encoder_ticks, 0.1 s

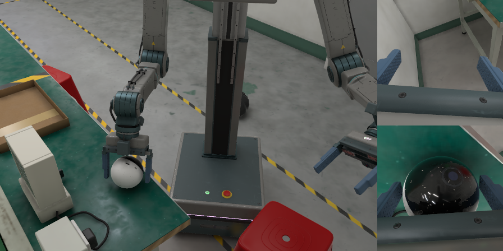R joints 11 3 93 2 -80 3, 609 -263 35, 41 -1 -91, 4 100 0, 110. L joints 21 20 83 73 -64 99, 706 262 193, 59 -70 -41, -81 -48 -35, 110. Torso joints 810. Camera 1292 -12 775, -78 -9 -62, -11 99 0
2172,2081,3104,2071,1142,2078,110,2290,2281,2989,2881,1322,3174,110,810

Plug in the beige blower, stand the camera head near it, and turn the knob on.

2172,2081,3102,2071,1142,2078,87,2290,2281,2989,2881,1322,3174,110,810
